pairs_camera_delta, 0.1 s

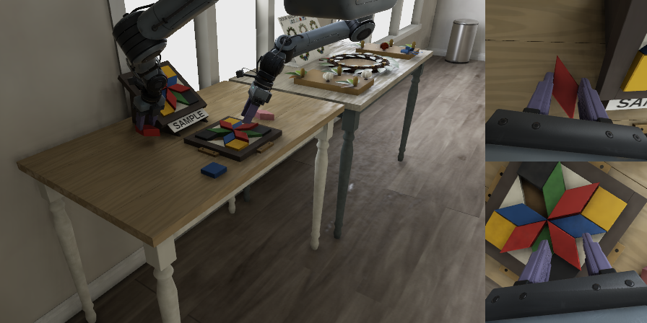R 14 -163 1407, -42 82 39, -11 -47 88, 49. L -342 -134 1369, -30 63 72, 72 -34 60, 39. Base. Camera 603, -2 -88 -48

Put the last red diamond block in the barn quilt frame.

R: position x=+27 y=-14 z=+19 rotation rx=+0.2 ry=+6.5 rz=+2.7 grip=+40 | L: position x=+39 y=-14 z=-24 rotation rx=-0.1 ry=-4.0 rz=-2.2 grip=-10 | base forward=+0 left=+0 turn_left=+0.0
